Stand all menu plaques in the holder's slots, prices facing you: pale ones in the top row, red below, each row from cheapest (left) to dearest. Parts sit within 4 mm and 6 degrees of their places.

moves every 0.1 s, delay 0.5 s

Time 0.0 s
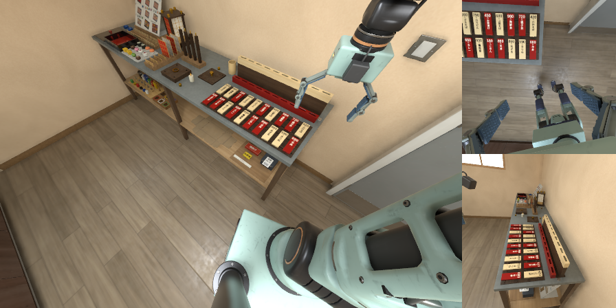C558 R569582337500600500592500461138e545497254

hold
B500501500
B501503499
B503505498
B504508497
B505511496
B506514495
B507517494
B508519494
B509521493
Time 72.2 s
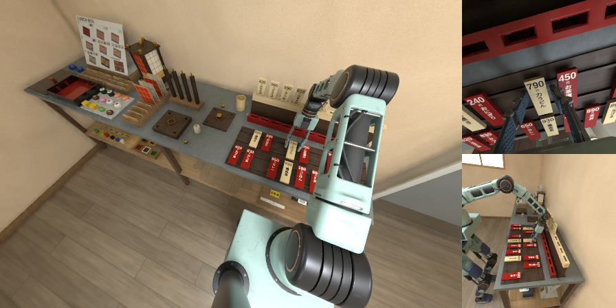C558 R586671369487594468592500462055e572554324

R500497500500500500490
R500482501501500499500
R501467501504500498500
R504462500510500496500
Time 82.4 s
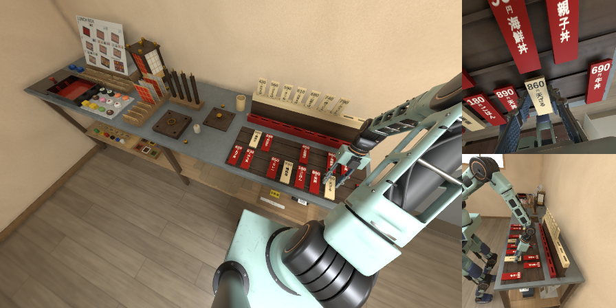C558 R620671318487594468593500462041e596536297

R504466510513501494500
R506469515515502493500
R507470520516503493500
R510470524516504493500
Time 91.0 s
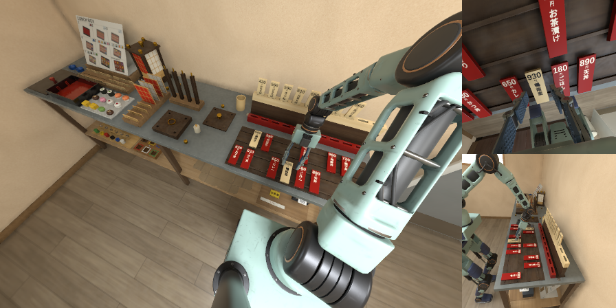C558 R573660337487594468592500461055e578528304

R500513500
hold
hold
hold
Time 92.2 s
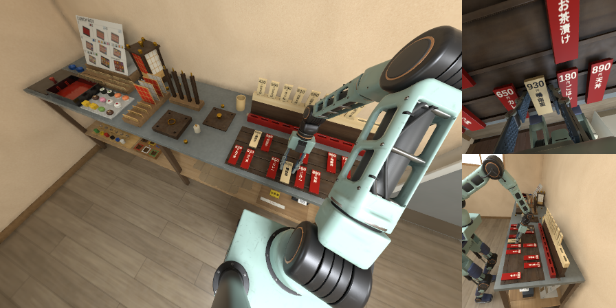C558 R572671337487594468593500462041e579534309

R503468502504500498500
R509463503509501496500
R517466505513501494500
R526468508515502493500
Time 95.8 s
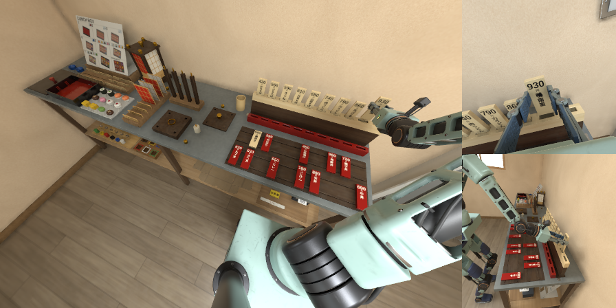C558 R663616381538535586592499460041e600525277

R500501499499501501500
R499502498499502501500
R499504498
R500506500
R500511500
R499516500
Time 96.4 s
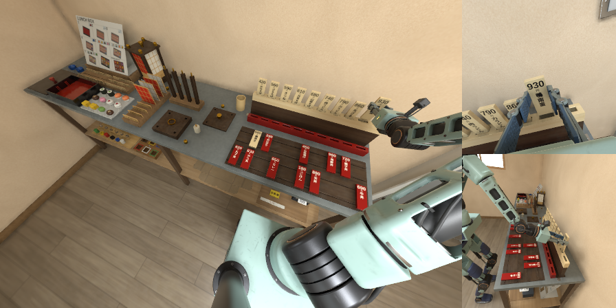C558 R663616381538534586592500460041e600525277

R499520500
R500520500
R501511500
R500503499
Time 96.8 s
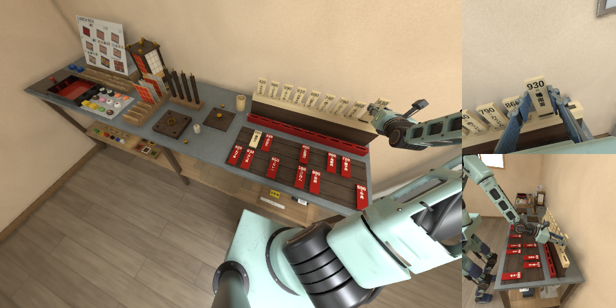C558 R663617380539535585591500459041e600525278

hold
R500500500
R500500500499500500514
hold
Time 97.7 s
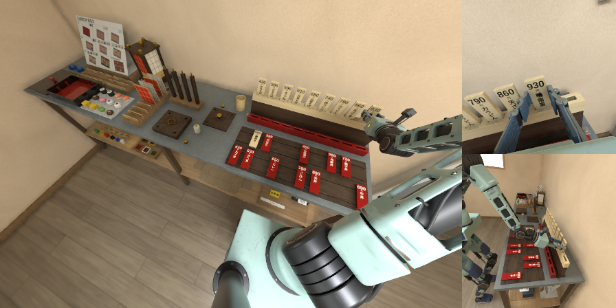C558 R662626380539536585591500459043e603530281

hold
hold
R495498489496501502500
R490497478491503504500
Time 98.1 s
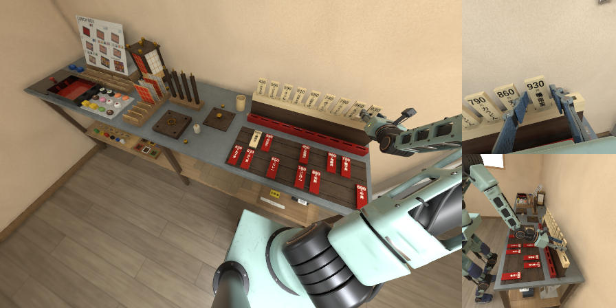C558 R662626380539536585591500459055e603530281

R485495477487505506500
R481496483485506507500
R471497489484507508500
R461497494485507508500
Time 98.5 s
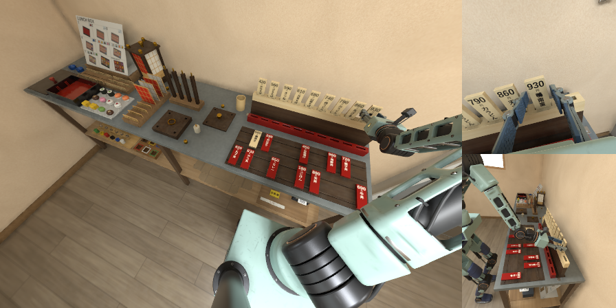C558 R662626380539536585591500459055e603530281

R454496501486505508500
R449497506486503508500
R447498509486501508500
R447498510487500507500
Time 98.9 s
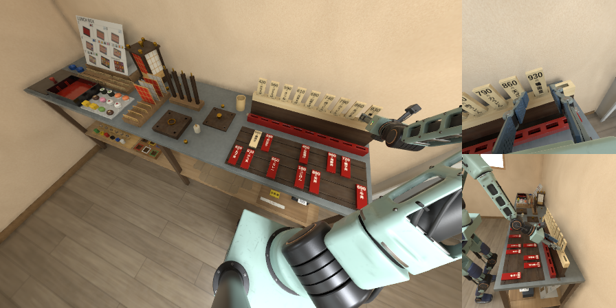C558 R655624371541555573587499451055e589516278

R448500508487499507500
R447502508487498508500
R449507508487498508500
R449513508488497507500
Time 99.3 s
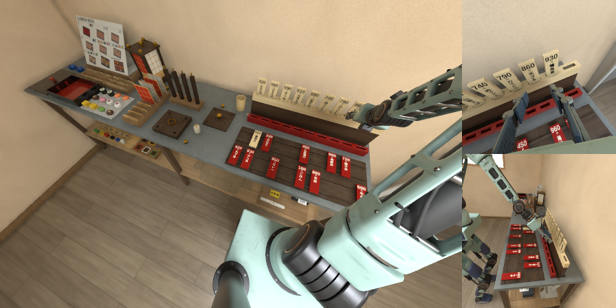C558 R637623371538572558584499446055e575510281

R450517507488497507500
R451519507488497507500
R452520507488496507500
R452521507489496507500
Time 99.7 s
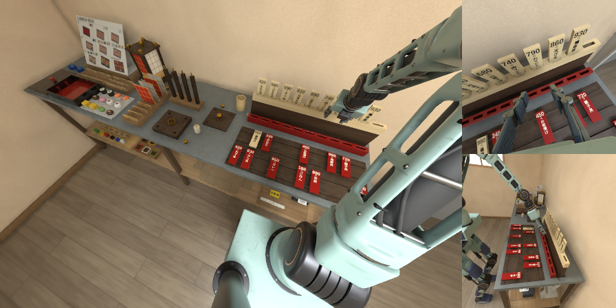C558 R614623375529585543585498447055e563508284

R452521507489497507500
R452521507488497507500
R453520508488496506500
R452521509488496506500
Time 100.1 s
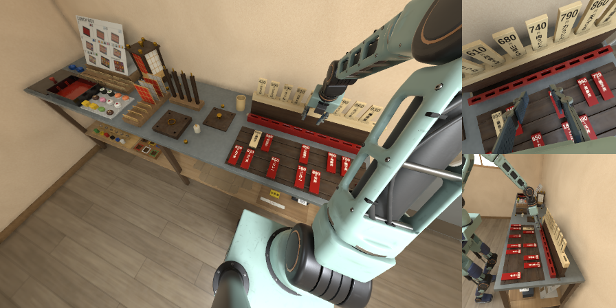C558 R592630378518595527587498451055e559511292

R453521510488497506500e495531530
R454522510487498507500
R460525510486498507500
R466527509486498507500
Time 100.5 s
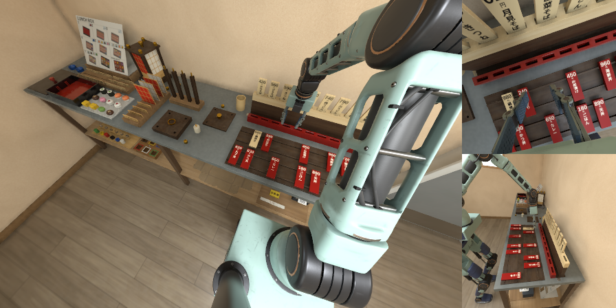C558 R571639381507599510590498456055e556519303

R478528507486499507500
R490525504488500506500
R497515502493500504500
hold
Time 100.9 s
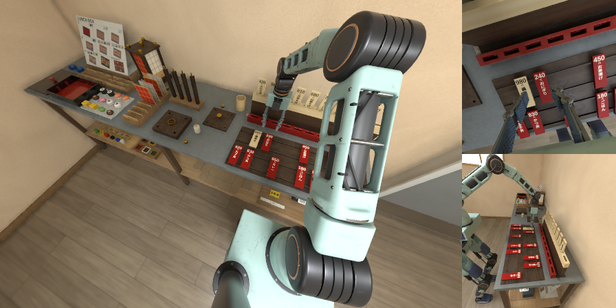C558 R548649386496599488592499461055e552538321

hold
hold
R499509501
R498519501
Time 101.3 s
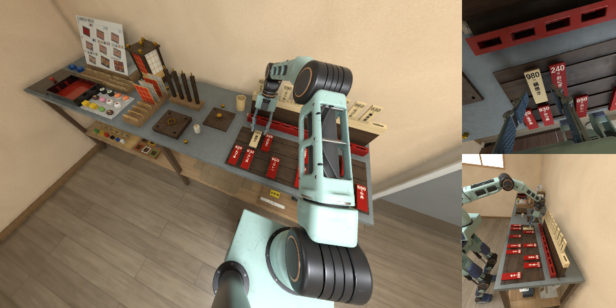C558 R539661388488594468593499462055e551560331

R498523500
R499520500
R500512500
hold
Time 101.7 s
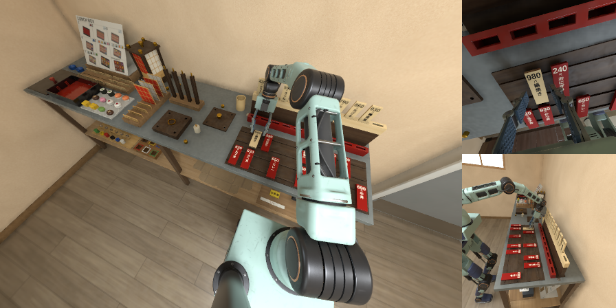C558 R539661389487594468593500463055e551561331

R500500500
R500500500
R500500500500500500460
R500500500500500500460
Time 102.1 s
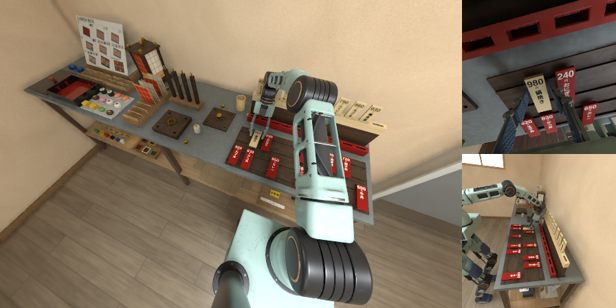C558 R539669389487594468593500463055e551565333

R500500500500500500460
R500500500500500500460
R500500500500500500490
R500500500500500500490
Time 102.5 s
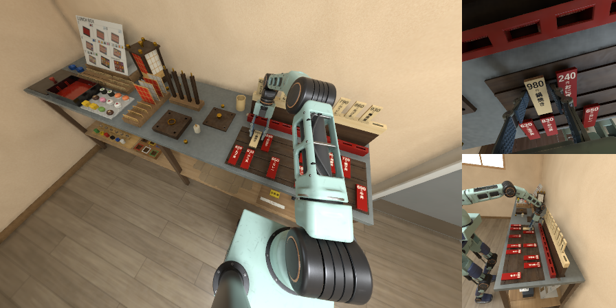C558 R539670389487594468593500463055e551566333

R500497500500500500490
R501483500501500499500
R503468500504500498500
R513463497509501496500
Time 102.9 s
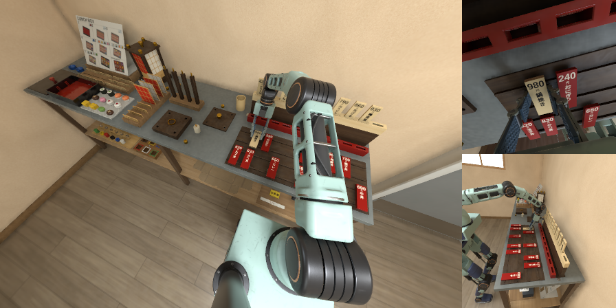C558 R539670389487594468593500463041e551566333

R525467493513502494500
R536470491515504494500
R543472489514505494500
R548475488512506494500
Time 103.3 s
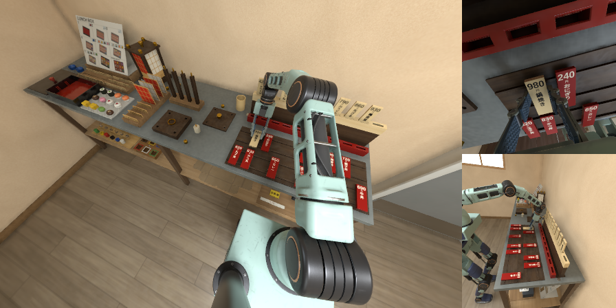C558 R539666388488595470593500463041e551558330

R549478489511506493500
R549478489510507493500
R549478489510508493500
R550478489510508493500
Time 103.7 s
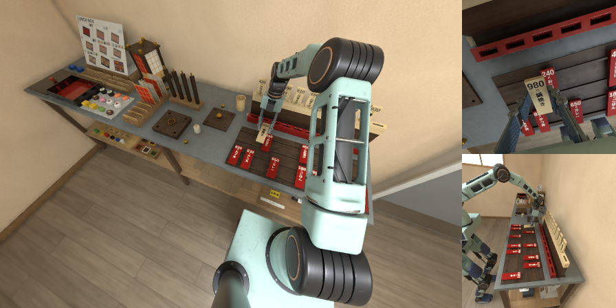C558 R549653386495599487591500459041e554538321

R549479490510507493500
R550479490510507492500
R550480490510508492500
R550480490510508492500
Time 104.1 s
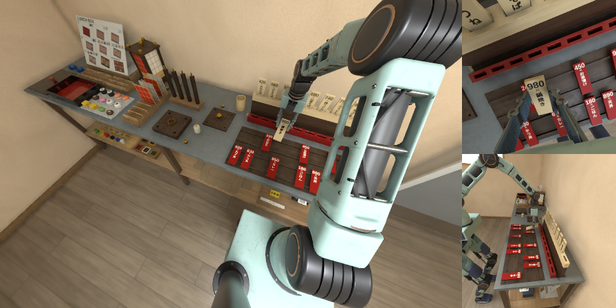C558 R570642381504600505587499451041e558522307

R551480489509508491500
R551480489509507491500
R550480490510506491500
R550481490509505491500
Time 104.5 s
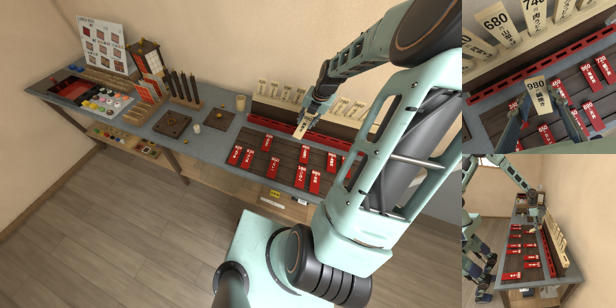C558 R595632376518596522580499439041e559512293

R551482489509504490500
R552484489509503490500
R552485488510502490500
R553488488510500490500
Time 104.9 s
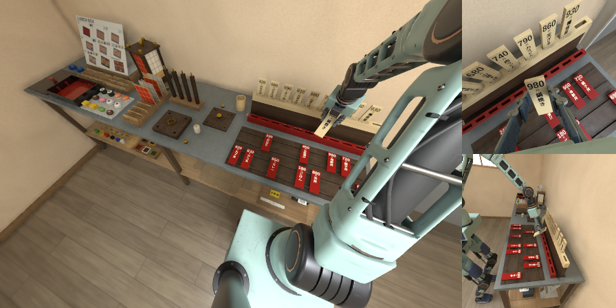C558 R617623371532589533572499431041e560508286

R552490490510498490500
R550492495510494490500
R545494501511491490500e538511490
R537496506511488491500e537514492
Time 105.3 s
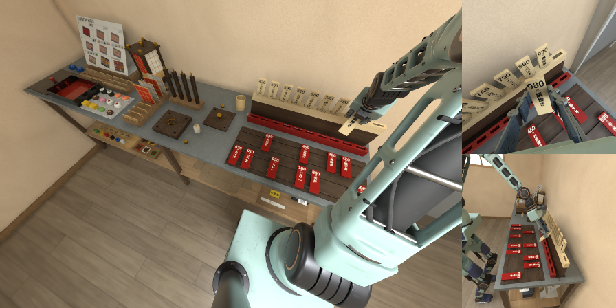C558 R637616367545579541568499427041e561507284

R528498510511487491500e537517493
R521500513511486492500e536519496
R516502516511486493500
R512505520511486494500
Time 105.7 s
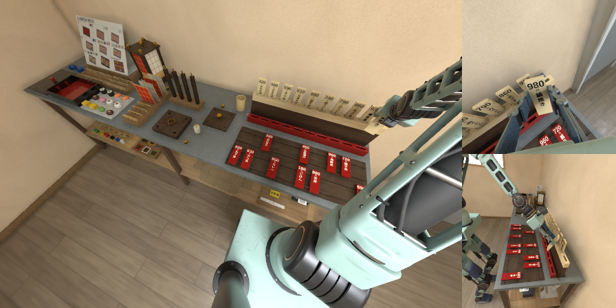C558 R662611362554563556572499431041e577510280

R510507521509487496500
R507508513505492498500
R502507504
R499505500
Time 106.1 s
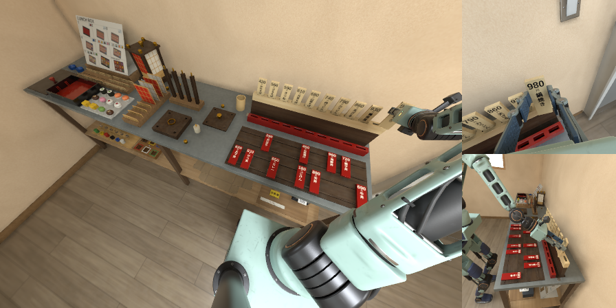C558 R674610367548546575585499447041e592519278

R499504500
R500504500
hold
R500501500
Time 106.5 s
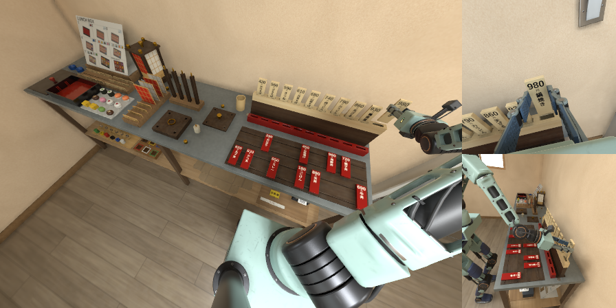C558 R677613374537535586592500460041e601527279

hold
hold
hold
R500501498500501500500
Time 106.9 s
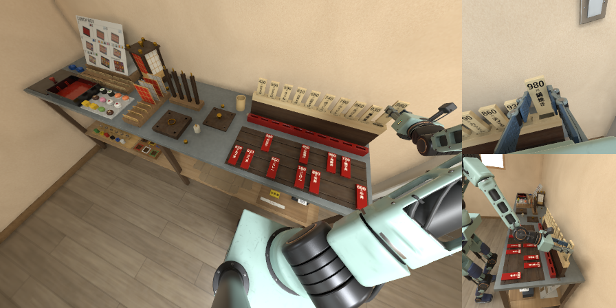C558 R678615374537535586592500460041e602528279

R499502497501502500500
R499504498
R500506500
R500511500
R500516500
R500519500
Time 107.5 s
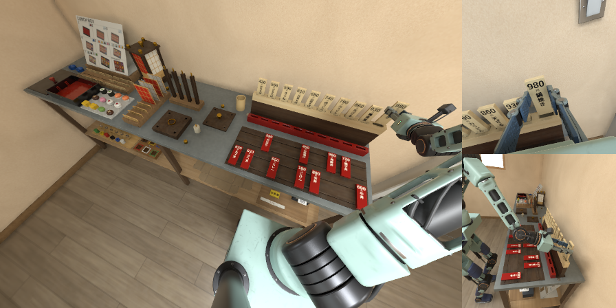C558 R678616373538535586591500459041e602528279

R500519500
R500511500
hold
hold
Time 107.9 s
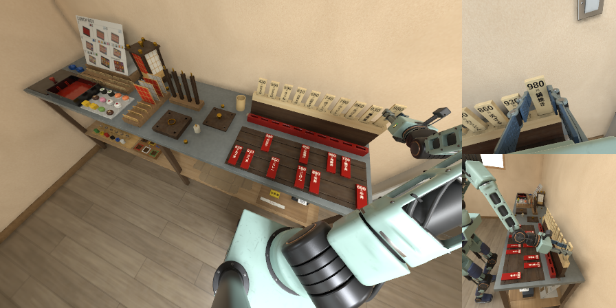C558 R677621373539534586591500458041e603530281

hold
R500500500
R500500500500500500514
hold
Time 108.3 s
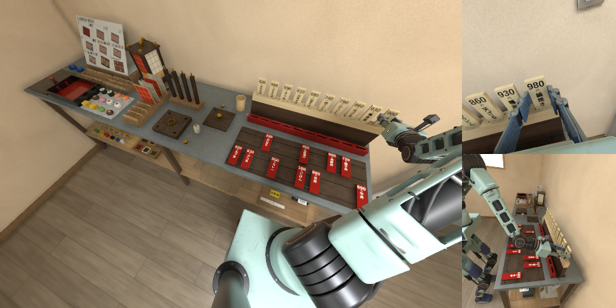C558 R677626373539534586591500458041e605534282

hold
hold
hold
hold
hold
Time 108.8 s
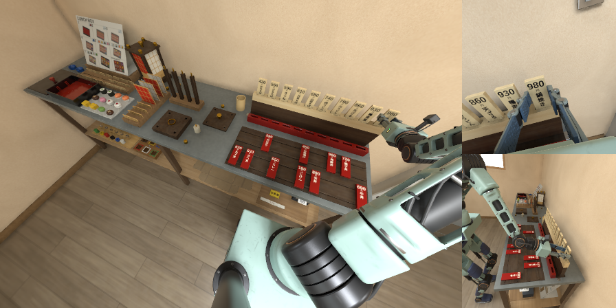C558 R677626373539534585591500458043e605534282

hold
R495499489495502502500
R490497478490505504500
R487495477488508505500
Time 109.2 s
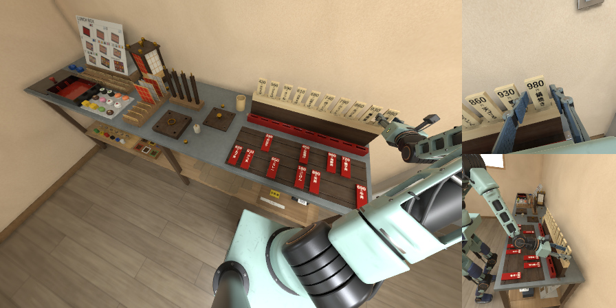C558 R677626373539534585591500458055e605533282

R486497481487510507500
R482498484487512508500
R478497483488513508500
R472497485488512508500
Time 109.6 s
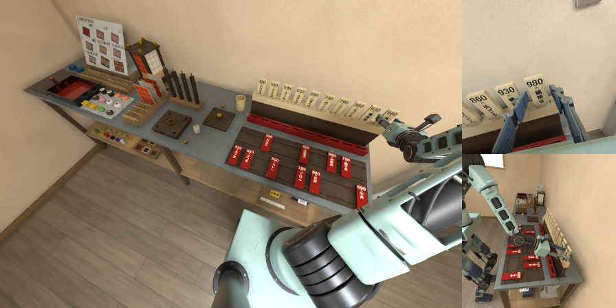C558 R676626370540539583590500456055e604531282

R468497488488512509500
R464497488488512510500
R460498486488510511500
R457499483487507512500
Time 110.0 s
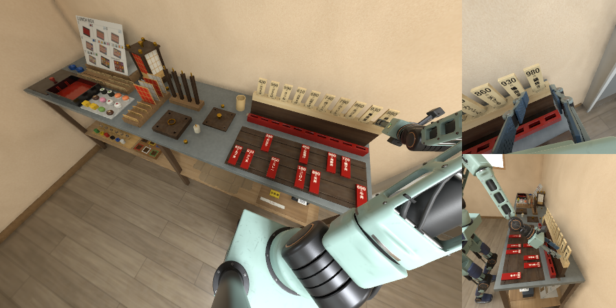C558 R669624362547557567582499443055e592519280

R453502480486503514500
R452509479487499514500
R453517479487496514500
R454523480487494513500
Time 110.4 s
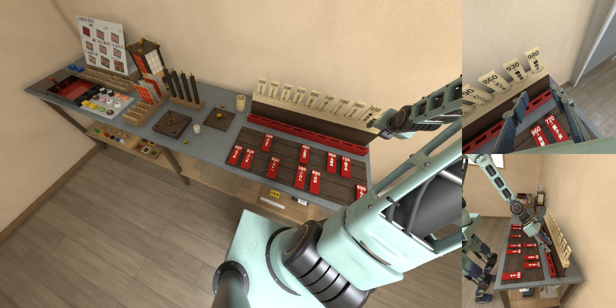C558 R652622354547576544569499428055e574509279

R456525481487492513500
R457526481487490512500
R459525482488490511500
R459525483487490511500
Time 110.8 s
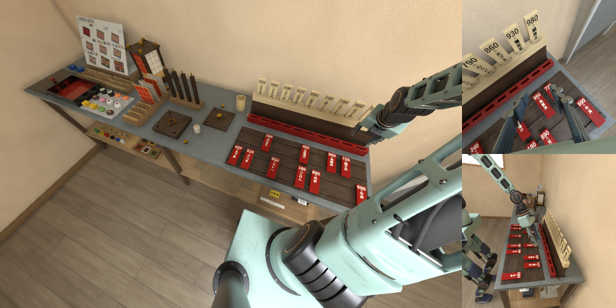C558 R631626345531591527569498428055e571505273

R460525485487490511500
R462525488486490510500
R465525491486490509500
R471526494486491509500
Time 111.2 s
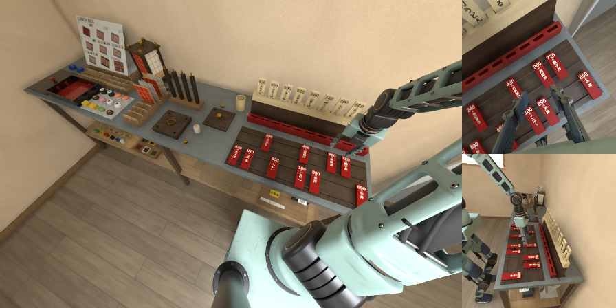C558 R612637337512599512579498438055e574507274

R478526496485492508500
R486526498486493507500
R493525500487495506500
R498516500492498504500
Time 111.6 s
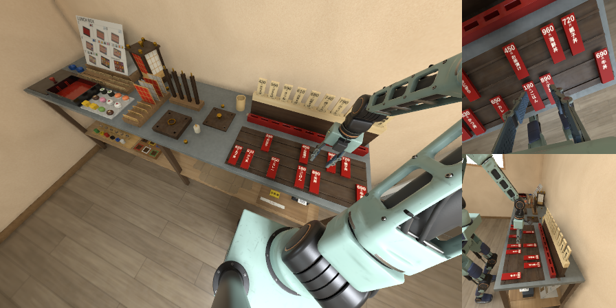C558 R598646332498600495586499449055e577511279

hold
hold
hold
R499510500501499500500
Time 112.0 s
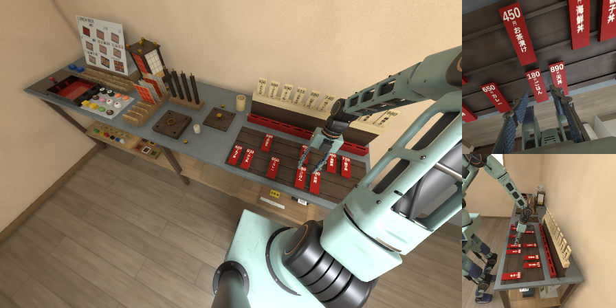C558 R589658330489595472592499460055e584522293

R498520500e507512507
R498524500
R500522501
R500513500
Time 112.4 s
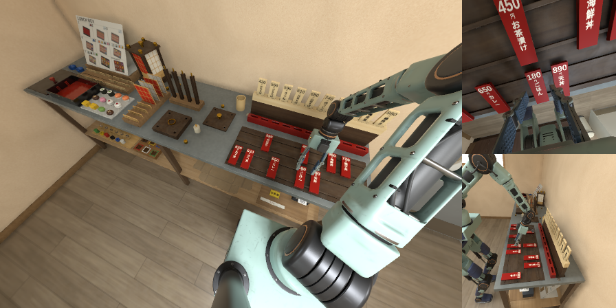C558 R589660330487594468592500461055e586528298

R500504500
hold
hold
R500500500500500500460
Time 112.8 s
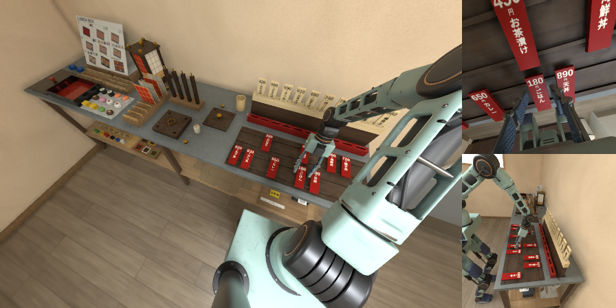C558 R588669330487594468592500462055e588532301

R500500500500500500460
R500500500500500500460
R500500500500500500460
R500500500500500500490
R500500500500500500490
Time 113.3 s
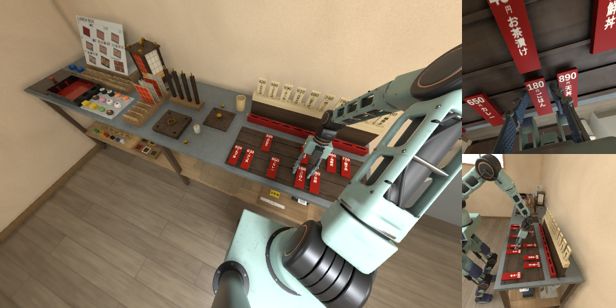C558 R588671330487594468592500462055e589534302

R500497500500500500490
R500484501501500499500
R498472503504499498500
R494471508509498496500
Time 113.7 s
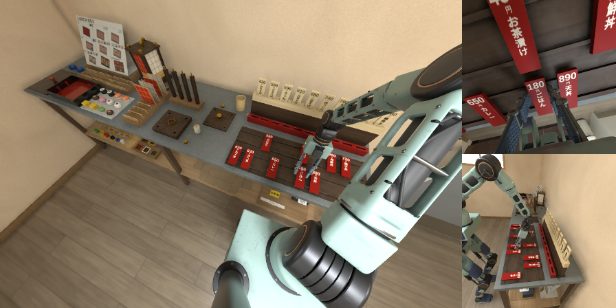C558 R588671330487594468592500462041e589534302

R489476514513497495500
R483481522515495495500
R479484527515493495500
R477487530515491495500
